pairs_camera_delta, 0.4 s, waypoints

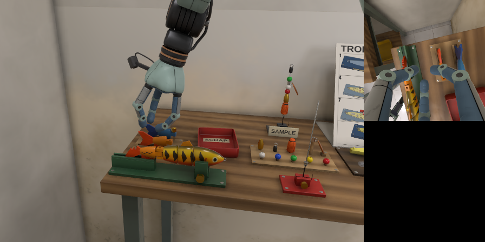R -72 2 677, -33 87 36, 75 1 66, 26, tips 0 -21 147, 19 10 146, -19 10 147. Base. Camera 1207, 2 -93 -37

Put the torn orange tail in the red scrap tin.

position x=-34 y=+21 z=-53 rotation rx=-2.9 ry=+11.2 rz=+17.1 grip=+1 index index_x=+0 index_y=+0 index_z=+0 middle middle_x=-1 middle_y=+1 middle_z=-1
